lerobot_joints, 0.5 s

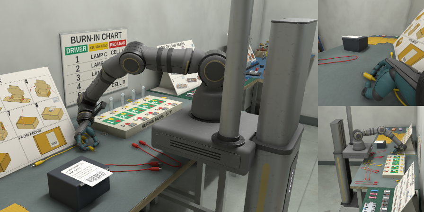R joints -24 80 -24 61 -110 -92 86, 411 204 1, -70 6 -72, 4 100 4, 11, tips 14 23 90, 14 56 92, 6 37 62. Torso joints 585. Base. Camera -308 905 499, 51 -80 -32, -84 -54 2
{"j1.pos": -24.0, "j2.pos": 79.8, "j3.pos": -23.9, "j4.pos": 61.5, "j5.pos": -109.7, "j6.pos": -92.1, "j7.pos": 86.3, "grip.pos": 14, "thumb_x.pos": 14.3, "thumb_y.pos": 22.6, "thumb_z.pos": 90.4, "index_x.pos": 14.3, "index_y.pos": 56.3, "index_z.pos": 92.1, "middle_x.pos": 5.6, "middle_y.pos": 36.5, "middle_z.pos": 62.1, "t1.pos": 584.7, "forward.pos": 0.0, "left.pos": 0.0, "turn_left.pos": 0.0}

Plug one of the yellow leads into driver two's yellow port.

{"j1.pos": -23.8, "j2.pos": 80.3, "j3.pos": -23.9, "j4.pos": 60.9, "j5.pos": -109.6, "j6.pos": -92.0, "j7.pos": 86.3, "grip.pos": 14, "thumb_x.pos": 14.4, "thumb_y.pos": 21.8, "thumb_z.pos": 90.6, "index_x.pos": 14.3, "index_y.pos": 56.3, "index_z.pos": 92.1, "middle_x.pos": 4.6, "middle_y.pos": 36.5, "middle_z.pos": 62.1, "t1.pos": 584.7, "forward.pos": 0.2, "left.pos": 0.1, "turn_left.pos": 0.0}
